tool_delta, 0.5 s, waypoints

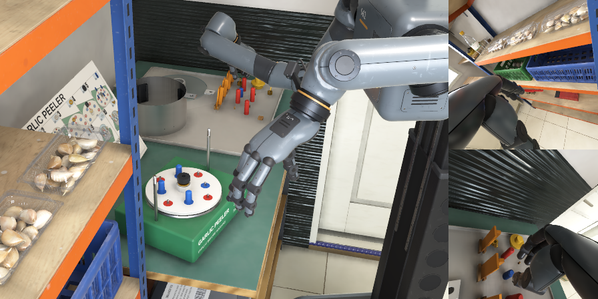R 81 867 1816, 0 100 0, 78 0 62, 23, tips 17 27 123, 25 67 125, 6 67 125, -13 40 67. L 86 573 784, 0 100 1, 81 -1 58, 96, tips 17 13 122, 29 -106 123, 6 -107 125, -18 -107 121. Base. Camera 958, 2 54 84, 100 -3 0

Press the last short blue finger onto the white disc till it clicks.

R500504512500500500501t500500500i500500500r500500500 L499500501500500501500 B500500500
